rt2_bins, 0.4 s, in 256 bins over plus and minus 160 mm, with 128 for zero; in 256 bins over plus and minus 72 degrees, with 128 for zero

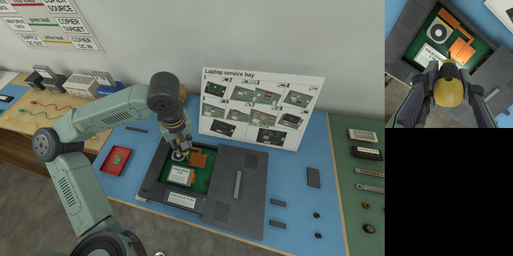R 574 -61 1054, 1 0 -100, 62 -78 0, 31. Base. Camera 342 -226 1562, 50 25 -83, 28 -95 -12

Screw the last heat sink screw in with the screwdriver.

0 129 127 128 128 128 96 254 128 128 128
